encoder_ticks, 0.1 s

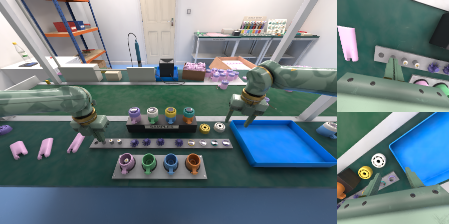R joints 128 50 -119 95 -104 92 -147, 568 -298 94, -1 0 -100, -34 -94 0, 66. L joints 126 55 -122 109 120 -84 74, 515 291 44, -1 -1 -100, 0 -100 1, 1. Torso joints 169. Base. Head 0 42. Camera 231 0 456, 74 0 -67, 0 -100 0
3508,2611,699,3134,860,3096,380,66,3482,2675,658,3290,3413,1088,2893,1,169,0,0,2048,2049,2526

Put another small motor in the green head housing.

3508,2612,699,3134,860,3096,380,66,3485,2676,658,3292,3415,1086,2894,0,169,0,0,2048,2050,2526
